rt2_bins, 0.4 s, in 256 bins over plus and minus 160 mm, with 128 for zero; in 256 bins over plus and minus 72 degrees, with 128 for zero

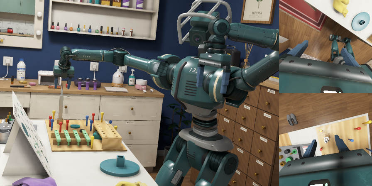R 425 -686 224, -9 -32 -94, -96 28 0, 60. L 297 349 418, 0 0 -100, 0 -100 0, 110. Base. Camera 1246 1290 603, -56 -81 -17, -83 55 10

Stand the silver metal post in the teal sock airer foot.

0 128 128 91 128 128 128 116 128 128 128 128 128 128 0 128 128 128
